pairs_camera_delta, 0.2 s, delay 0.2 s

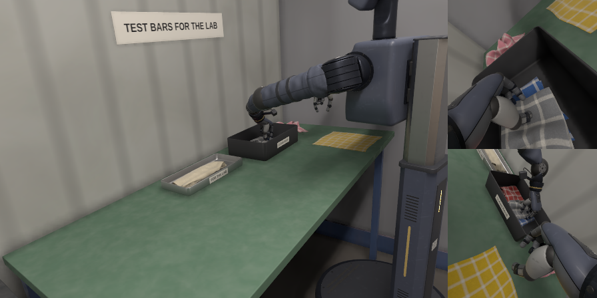R 493 -199 1610, 9 95 31, -99 6 11, 21, tips 15 22 124, 15 71 125, 6 44 74, -10 40 66, -21 39 60. L 235 -50 1697, 10 95 31, -58 31 -76, 13, tips 15 -27 124, 15 -66 125, 6 -43 74, -10 -40 66, -21 -39 59. Base. Camera 530, -9 -95 -31

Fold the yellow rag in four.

R: position x=+0 y=+0 z=+0 grip=+1 thumb thumb_x=+0 thumb_y=+0 thumb_z=-1 index index_x=+0 index_y=+0 index_z=+0 middle middle_x=+0 middle_y=+0 middle_z=+0 ring ring_x=+0 ring_y=+0 ring_z=+0 little little_x=+0 little_y=+0 little_z=-1 | L: position x=+13 y=-8 z=+19 rotation rx=+0.0 ry=-2.6 rz=-0.5 grip=-1 thumb thumb_x=+0 thumb_y=+0 thumb_z=+0 index index_x=+0 index_y=+0 index_z=+0 middle middle_x=+0 middle_y=+0 middle_z=+0 ring ring_x=+0 ring_y=+0 ring_z=+0 little little_x=+0 little_y=+0 little_z=+0 | base forward=+0 left=+0 turn_left=+0.0
